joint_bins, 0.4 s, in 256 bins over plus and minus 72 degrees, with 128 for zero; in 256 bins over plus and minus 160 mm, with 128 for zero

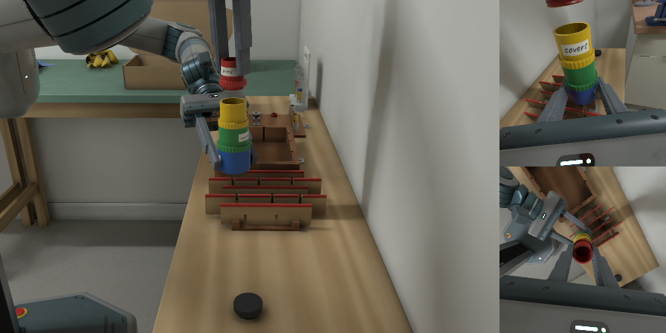R joints 106 60 -78 116 -73 105 -153, 506 -330 262, 6 4 -100, 54 -84 0, 38. L joints 74 5 -92 100 -130 26 25, 505 -333 92, 8 -91 -41, -100 -9 0, 58. Torso joints 681. Base. Camera 338 -1086 427, 23 88 -41, 97 -25 0

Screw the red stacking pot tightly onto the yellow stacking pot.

127 128 128 129 127 127 128 66 128 128 128 128 128 128 128 105 128 128 128 128
